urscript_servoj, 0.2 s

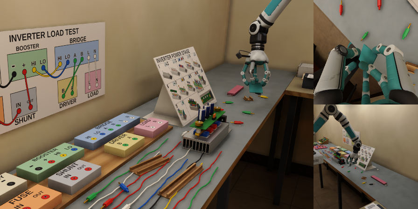R joints 14 33 114 21 48 70, 489 -37 134, -15 31 -94, -21 -94 -28, 38, tips 0 -35 147, 37 -12 147, -6 -8 130, -21 31 147, -33 -10 146. Torso joints 745. Base. Camera 166 1635 523, 43 -85 -30, -89 -46 5
servoj([0.2451, 0.5710, 1.9898, 0.3691, 0.8421, 1.2278])
rq_move(194)
set_thumb([0.000, -0.035, 0.147])
set_index([0.037, -0.012, 0.147])
set_middle([-0.006, -0.008, 0.130])
set_ring([-0.021, 0.031, 0.147])
set_little([-0.033, -0.010, 0.146])
set_torso([0.745])
set_base([0.000, 0.000, 0.0000])

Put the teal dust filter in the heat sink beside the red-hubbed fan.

servoj([0.1429, 0.5342, 2.0267, 0.2671, 0.7981, 1.1785])
rq_move(218)
set_index([0.031, -0.008, 0.145])
set_middle([-0.005, -0.008, 0.130])
set_ring([-0.016, 0.026, 0.145])
set_base([0.000, 0.000, 0.0001])
